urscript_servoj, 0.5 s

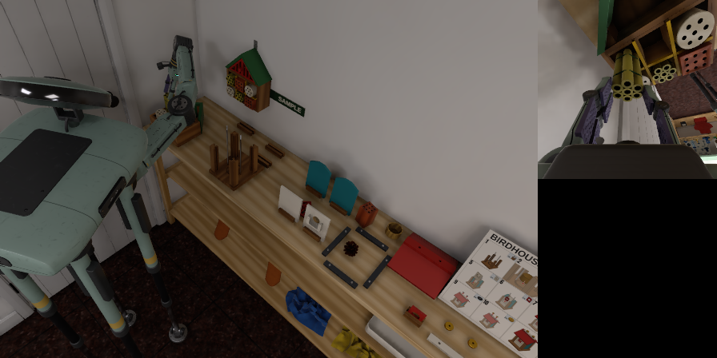R joints 27 104 -83 50 117 -105 90, 839 65 179, -18 30 -94, -86 -51 0, 46. Torso joints 611. Base. Camera -506 -652 1187, 67 11 -73, 22 -97 6
servoj([0.4667, 1.8082, -1.4484, 0.8795, 2.0506, -1.8326, 1.5732])
rq_move(157)
set_torso([0.611])
set_base([0.000, 0.000, 0.0000])

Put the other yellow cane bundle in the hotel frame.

servoj([0.4952, 1.7662, -1.4938, 0.9393, 2.0591, -1.7631, 1.5699])
rq_move(178)
set_base([0.000, 0.000, 0.0002])
